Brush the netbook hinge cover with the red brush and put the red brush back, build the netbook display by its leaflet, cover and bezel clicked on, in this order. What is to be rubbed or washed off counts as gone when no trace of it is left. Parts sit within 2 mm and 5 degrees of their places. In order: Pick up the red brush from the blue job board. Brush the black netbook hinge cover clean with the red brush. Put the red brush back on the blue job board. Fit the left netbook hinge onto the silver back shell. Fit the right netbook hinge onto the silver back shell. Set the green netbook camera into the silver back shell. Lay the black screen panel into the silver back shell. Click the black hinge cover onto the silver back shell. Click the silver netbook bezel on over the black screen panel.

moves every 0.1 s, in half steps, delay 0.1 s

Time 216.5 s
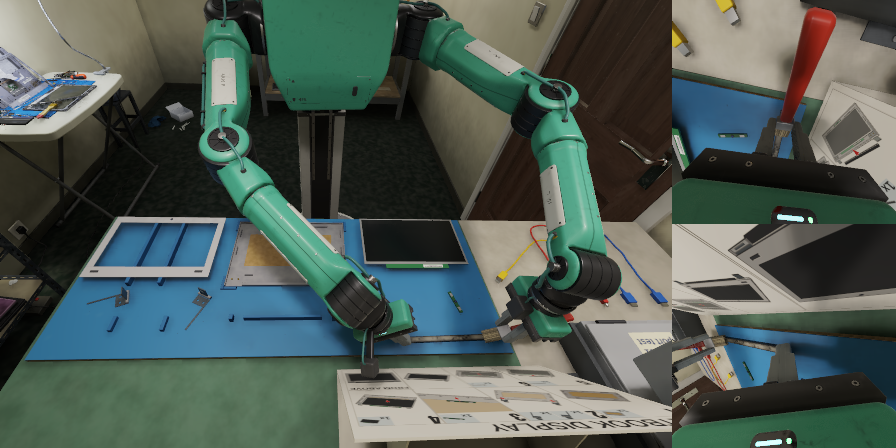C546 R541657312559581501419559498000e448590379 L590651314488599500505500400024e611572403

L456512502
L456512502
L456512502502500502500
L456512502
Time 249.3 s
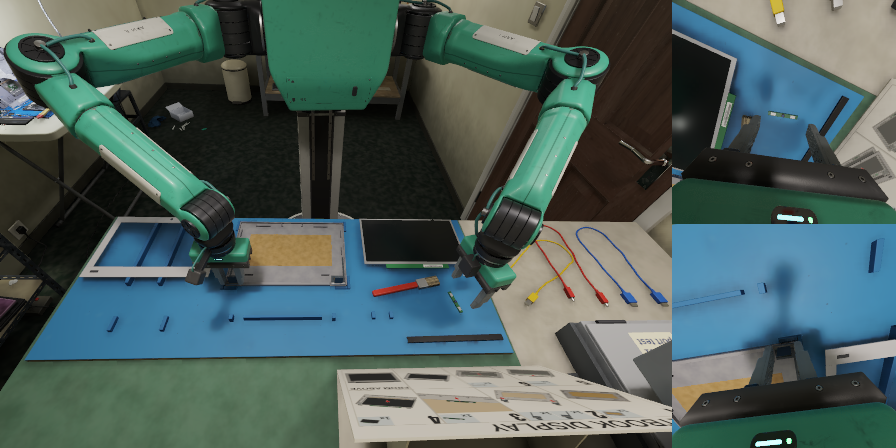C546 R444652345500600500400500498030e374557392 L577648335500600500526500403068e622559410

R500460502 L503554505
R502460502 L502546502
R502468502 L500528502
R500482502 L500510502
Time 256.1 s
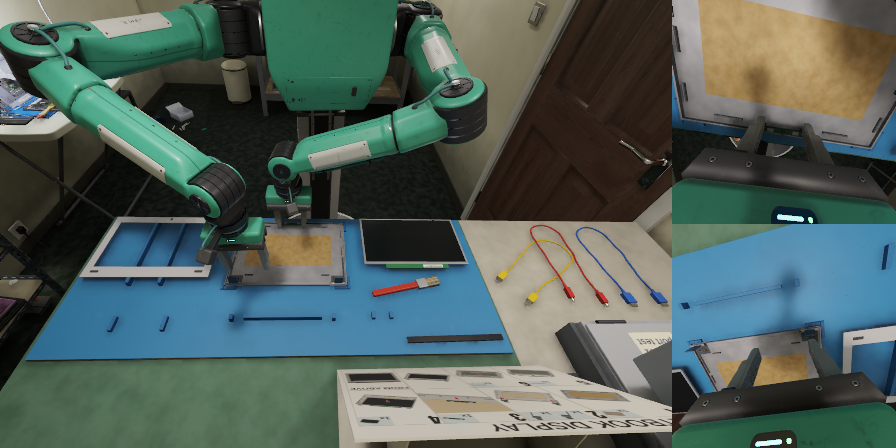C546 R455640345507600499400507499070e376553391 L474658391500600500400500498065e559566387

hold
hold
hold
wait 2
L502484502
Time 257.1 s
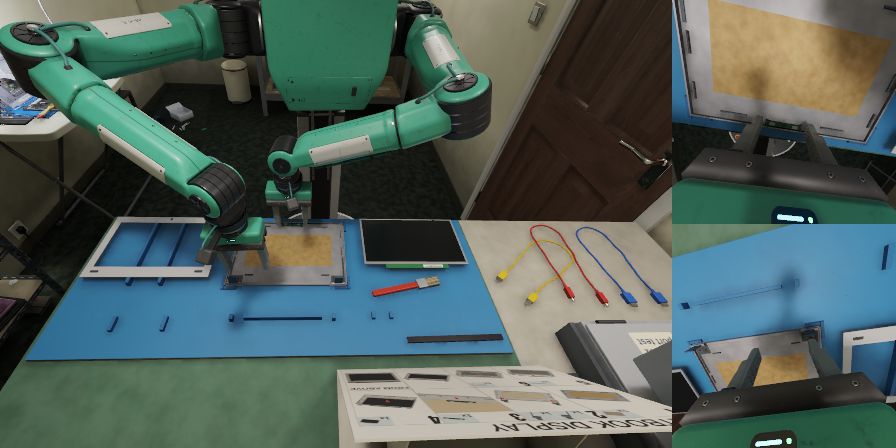C546 R455640345508600499400508499070e376553391 L475651391500600500400500498062e562560386

R503498503 L560462497500500502508
R515498507 L571478496
R531500515 L577488493
R557502529 L592496492500500502500
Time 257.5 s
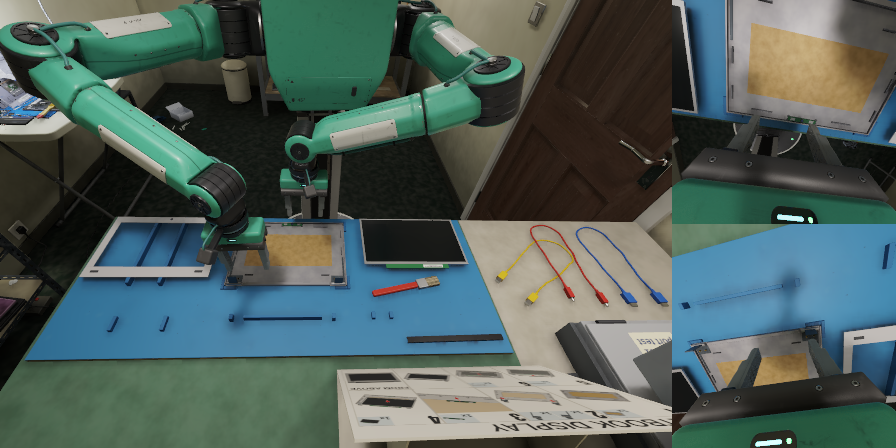C546 R457640346508600499400508499070e377553390 L487644390499600499400499498070e577556388

R581502539 L607500491
R602502548e569502460 L617500492502500502500e609488537
R611504552e577502458 L621500491e609486545
R613504554e587506460 L622500489500500502500e613490554
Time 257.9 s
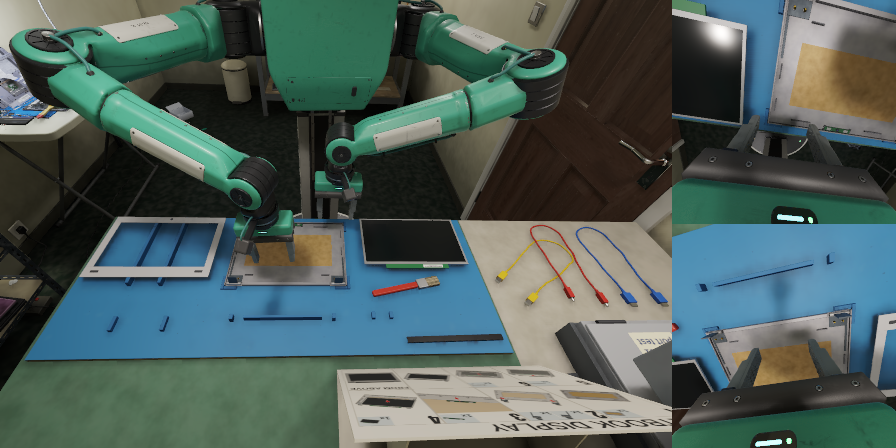C546 R474641354507600499400507499070e390554382 L510644387497600499400497498070e600553396

R613506554e592510464 L622500489500500502500e609492562
R613506554e598510467 L621498491500500502500e601492568
R613504554e601512472 L620498488500500502500e594494573
R613506554e603518478 L619502490500500502500e589496578
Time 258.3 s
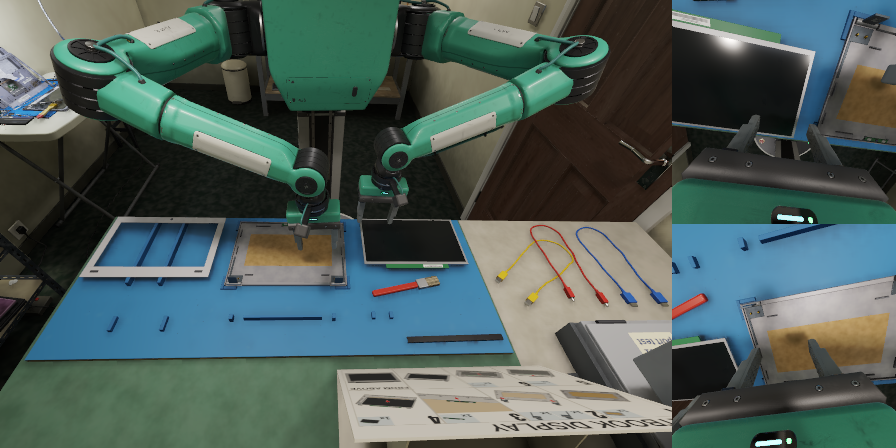C546 R499643365507600499400507499070e411555375 L536644385495600499400495498070e623551410

R611504554e604516483 L620500488500500502500
R602504550e599516488 L620500488500500502500
R589504543e588510493 L618498488
R563504531 L607500489500500500500
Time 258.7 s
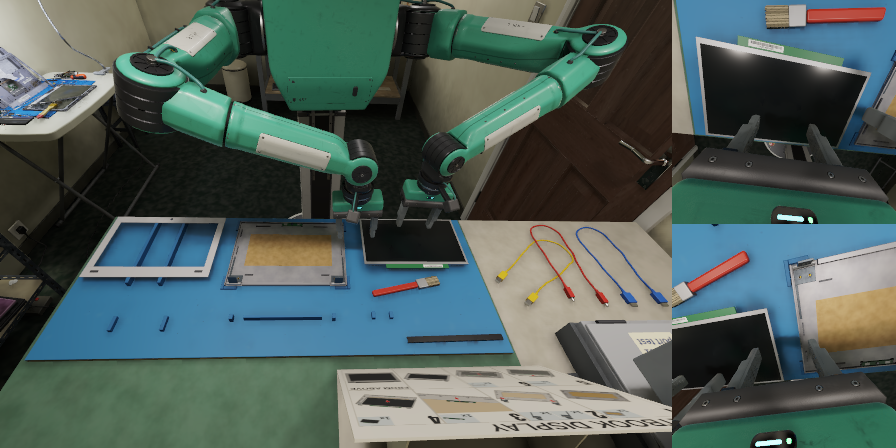C546 R522644375507600499400507499070e432558372 L562644382493600499400493498070e640551429

R538500521 L592498490500500500500
R514498509 L565498492
R501498504 L540498497498500500500
L516498500
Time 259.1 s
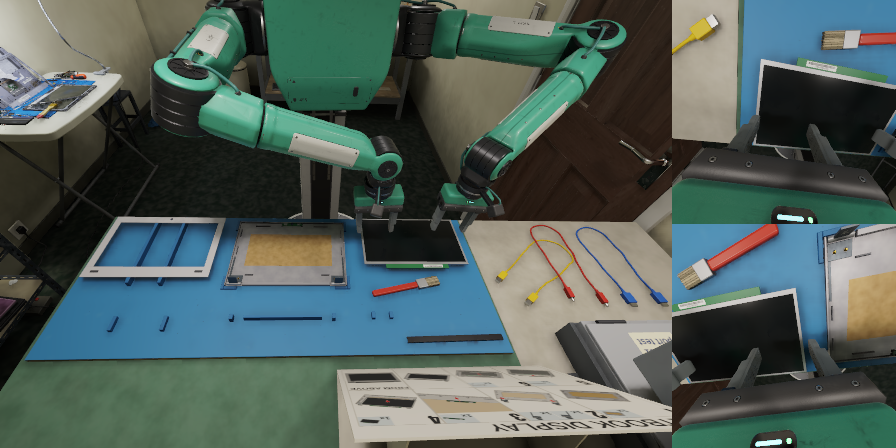C546 R529644379507600499400507499070e438559372 L580645380492600499400492498070e646552440

L504498501500500500500
hold
hold
hold
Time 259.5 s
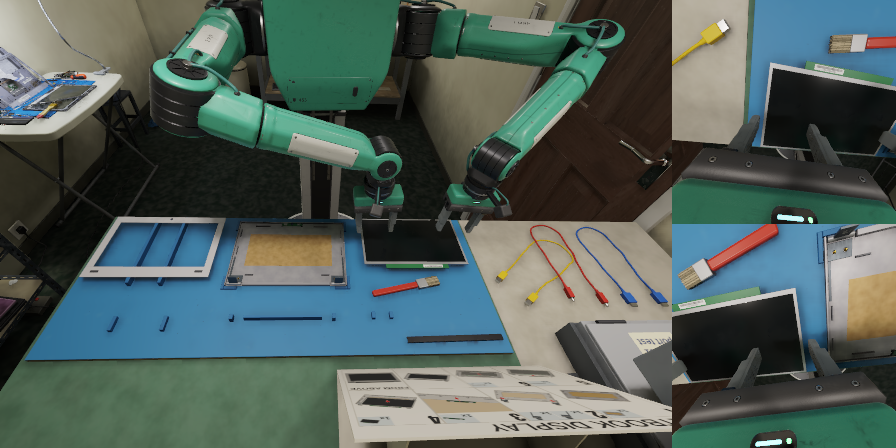C546 R529644379507600499400507499070e438559372 L582645380492600499400492498070e647552440

hold
R496498501 L496498501
hold
R496498501 L496498501
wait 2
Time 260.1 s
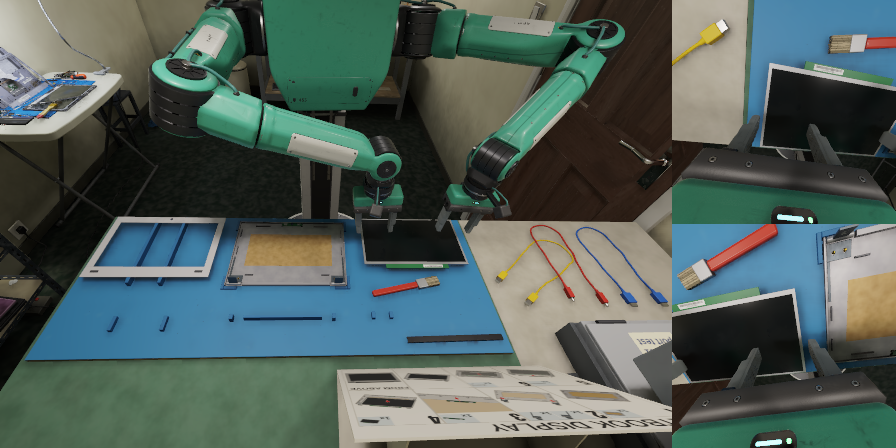C546 R529644379507600499400507499070e437559372 L581645379492600499400492498070e646552440

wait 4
R500514502 L500512502
R499530504500500498500 L502528500
R501542504 L502542500500498498500
R502542500 L500544500
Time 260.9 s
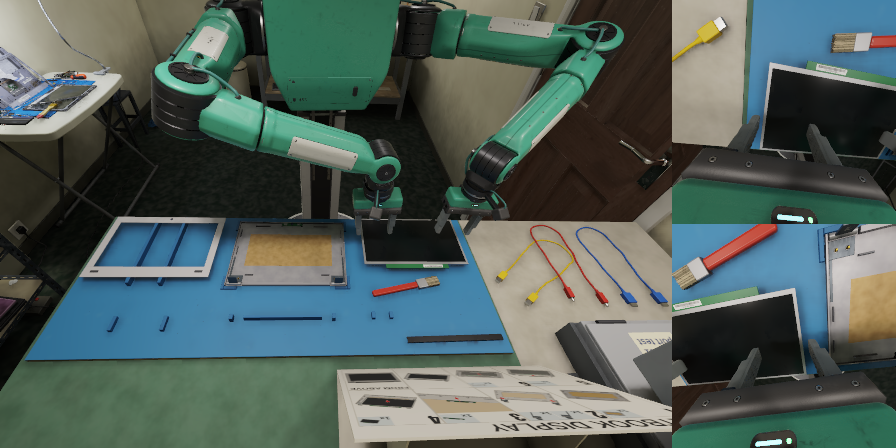C546 R529648379508600499400508499070e438561372 L582648379492600499400492498070e646553439

R504530501500498500500 L494532501e488508479
R505514503 L491514502
R508502502 L489502502
R508500502 L487500503
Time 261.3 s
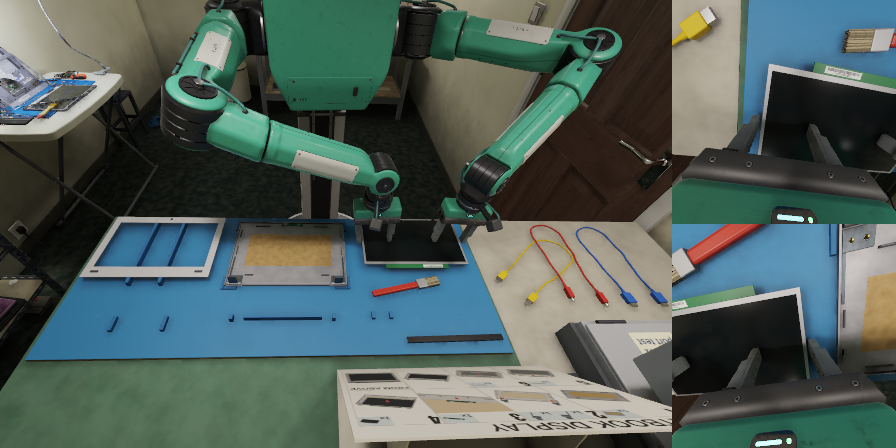C546 R531654379508600500400508498070e440565373 L581655379493600499400493498070e644555436

hold
R503498503
hold
hold
